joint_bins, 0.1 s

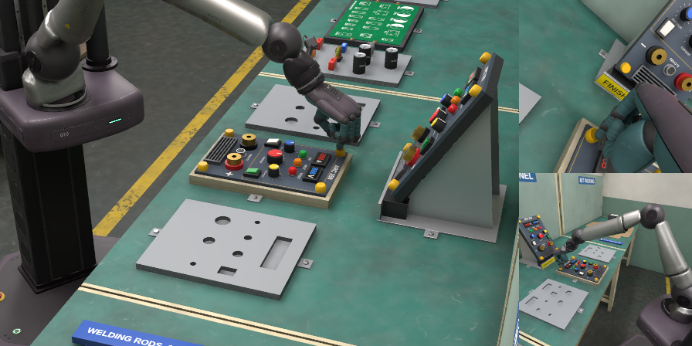R joints -17 41 23 77 -22 27 9, 602 363 50, 2 2 -100, 80 60 3, 0, tips 21 44 80, 18 45 123, 6 44 74, -10 40 66, -22 39 59. Torso joints 520. Base. Camera 1744 -600 870, -71 48 -51, 56 83 0

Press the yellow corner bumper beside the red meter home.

128 128 128 128 128 128 128 0 128 128 128 128 128 128 128 128 128 128 128 128 128 128 128 128 128 128 128
